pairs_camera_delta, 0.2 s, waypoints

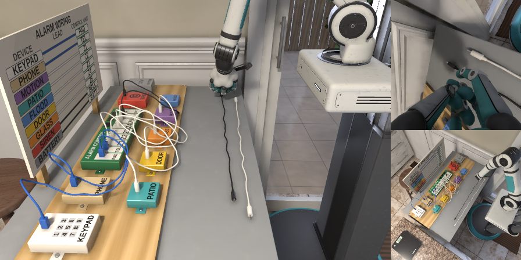R 110 -166 1282, 3 38 92, -59 75 -30, 22, tips 0 32 88, 13 -5 147, -5 -9 126, -8 11 146, 18 4 103. Base. Camera 1377, -1 -87 -49

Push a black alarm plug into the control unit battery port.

position x=+0 y=+1 z=+2 grip=+4 thumb thumb_x=+0 thumb_y=-4 thumb_z=+12 index index_x=+1 index_y=+0 index_z=+0 middle middle_x=-7 middle_y=-8 middle_z=-14 little little_x=+2 little_y=+2 little_z=-10
